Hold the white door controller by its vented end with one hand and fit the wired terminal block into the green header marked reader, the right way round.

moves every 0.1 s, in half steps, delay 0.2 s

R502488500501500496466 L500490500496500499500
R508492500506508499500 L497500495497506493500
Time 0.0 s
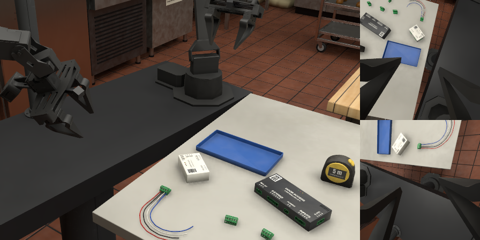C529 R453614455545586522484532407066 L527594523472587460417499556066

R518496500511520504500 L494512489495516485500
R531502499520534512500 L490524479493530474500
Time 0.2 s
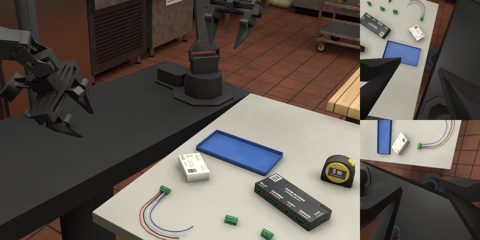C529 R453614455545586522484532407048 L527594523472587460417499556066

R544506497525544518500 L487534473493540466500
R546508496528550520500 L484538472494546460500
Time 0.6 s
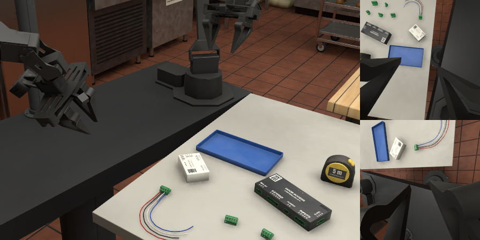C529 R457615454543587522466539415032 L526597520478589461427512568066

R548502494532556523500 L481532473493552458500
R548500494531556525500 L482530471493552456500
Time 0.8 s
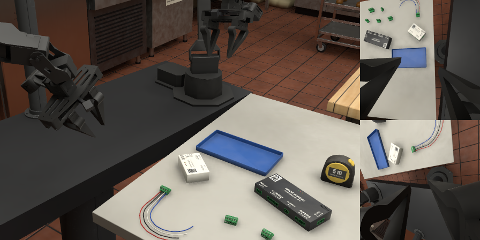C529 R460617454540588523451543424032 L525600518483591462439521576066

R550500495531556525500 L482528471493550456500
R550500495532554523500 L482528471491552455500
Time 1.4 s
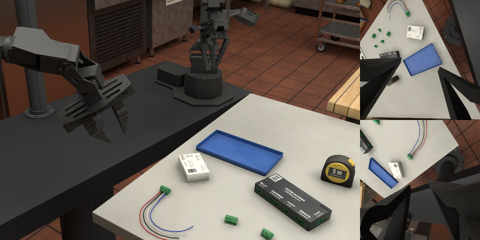C529 R470620452534590529416542465032 L521606512500591460485540591066

R552512497532554523500 L480530471493552456500
R556520498532554523500 L480532469491552455500
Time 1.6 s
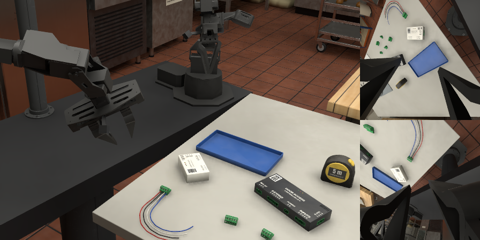C529 R473621452532589531409539482032 L520608510504590458502542591066

R557526500532556523500 L478534469491552455500
R561534503532556523500 L479536467491552455500
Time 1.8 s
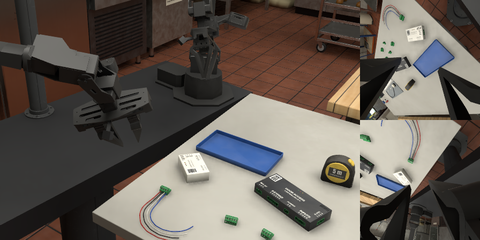C529 R477623452531589534406533499032 L518611508509589455520543588066

R562540505532556521500 L477538466491554455500
R560544507531552519500 L477542462491554455500
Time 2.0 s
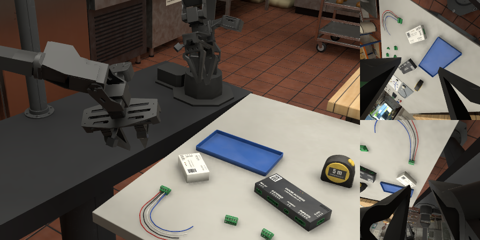C529 R480626452529588537405525516032 L517613506513587452536541584066

R556544506527548516500 L480546461491554457500
R550542507524542513500 L480552461493552458500
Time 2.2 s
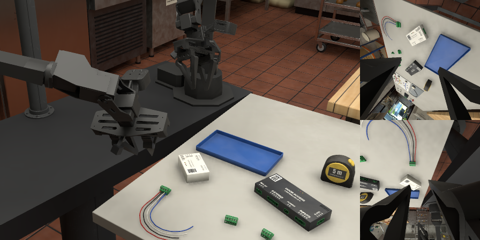C529 R484630452529587540407517532032 L515616503516584448552538576066

R544534505520534511500 L482556461493552456500
R536522506515526507500 L482560459493552456500
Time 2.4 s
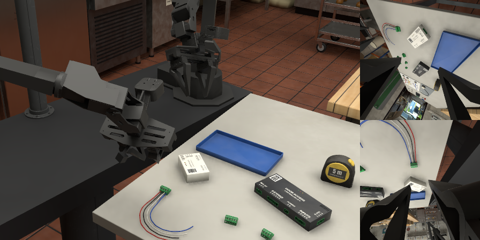C529 R488634453529586542411509544032 L514620501518581443566533567066

R526508504 L481564455491552457500
L481566455492550459500
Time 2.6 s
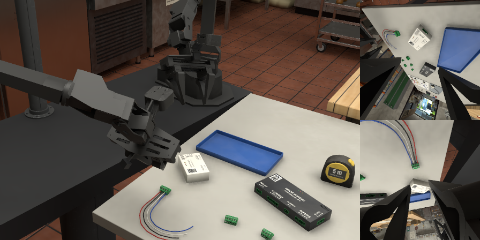C529 R490638453530585544415503552032 L512624498519577440578526557066

L481566457494546464500
L481560463495540468500
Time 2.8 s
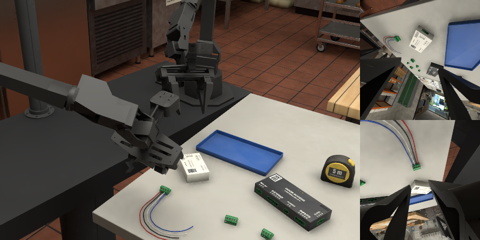C529 R492640453529585544417500556032 L511629494519574435587517546066

L484552470495534474500
L486538481498526481500
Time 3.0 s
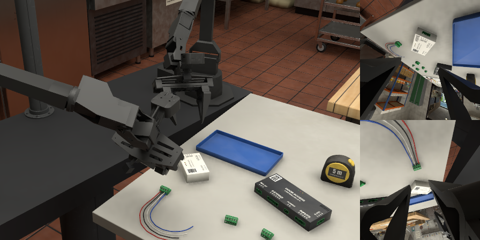C529 R492640453530585544417500556032 L510634491519571432593509535066

L490524490
hold
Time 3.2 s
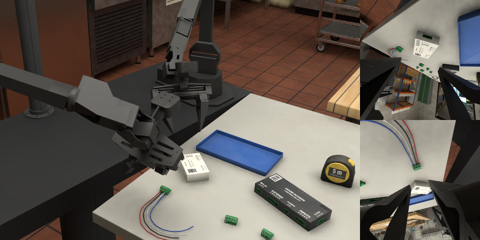C529 R492640453530585544417500556032 L509638489518569429596503527066

hold
hold
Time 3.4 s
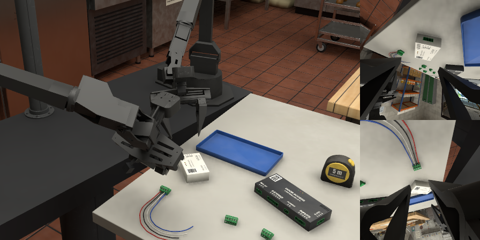C529 R492640453530585544417500556032 L509640488517568429597500523066

hold
hold
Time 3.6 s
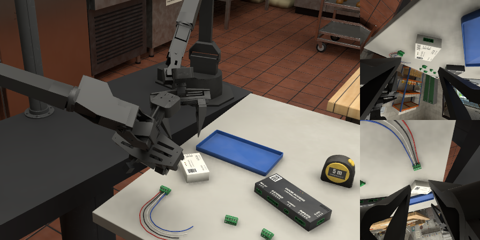C529 R492640453530585544417500556032 L508640488517568429597500523066

R507506506497498493500 L504506489498496502500
R504528509495496493500 L511514480497492505500
R501548515493494494500 L516526473497490505500
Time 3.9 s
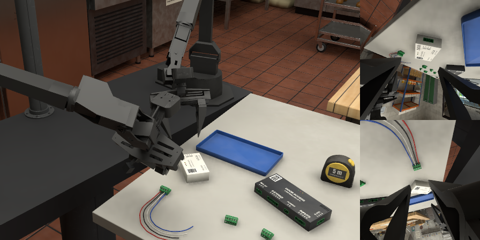C529 R492640453530585544417500556032 L508640488517568429597500523066

R501558516495496497500 L519528467497490505500
R503554515497498497500 L515526468
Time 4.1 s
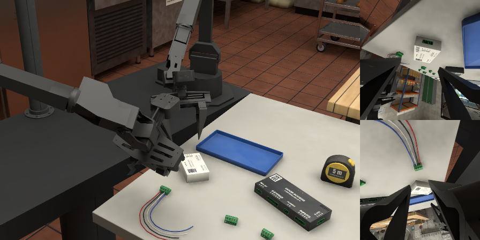C529 R492642454531585543417502555032 L509643487518568429597501525066

R506542511 L510520473
R506526510 L505510478496498501500
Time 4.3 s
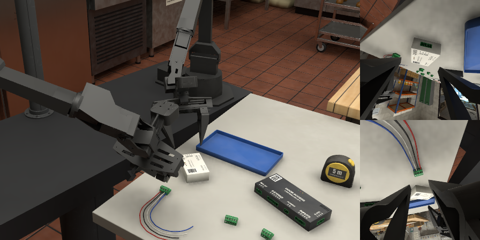C529 R492647455531585542416503554032 L511646485519569430596502528066

hold
hold
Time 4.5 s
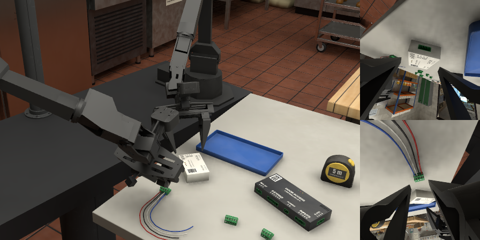C529 R493651455531586542416504554032 L512648484519569430596502529066

hold
hold
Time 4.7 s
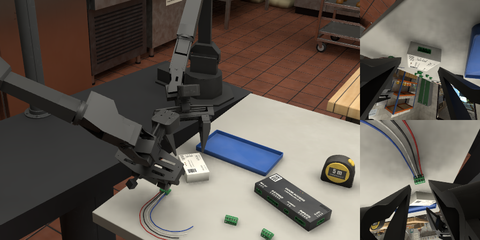C529 R493652456531586542416504554032 L512649484520569430596503529066

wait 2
R501506504 L503496486
R503516507503498497500 L504506482
R503524507 L507514479
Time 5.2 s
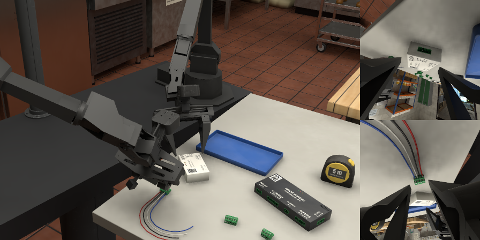C529 R493652456531586542416504554032 L512649483520569430596502529066

R504524509502498498500 L505516478498498502500
R503516507 L505514478
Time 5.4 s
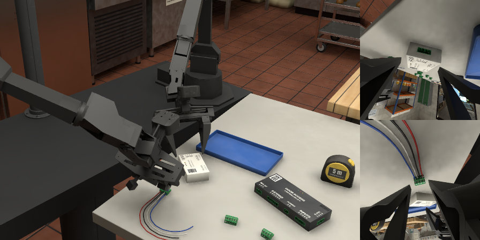C529 R493653456531585542416504554032 L512650483520569430596503529066

L502510480
R503500505
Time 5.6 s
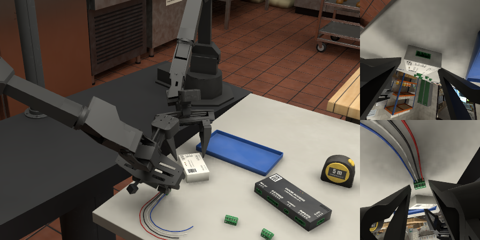C529 R493656456531585543415504553032 L513652482520569430595503530066

L501496486
R503496503500500498468 L501492488496502501460
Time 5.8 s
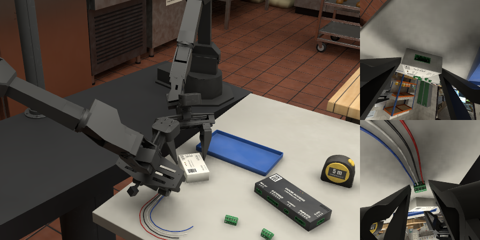C529 R493657456530585543415504553032 L513654481520569431595503530066

L499490487496502501460
L498490489496500501460
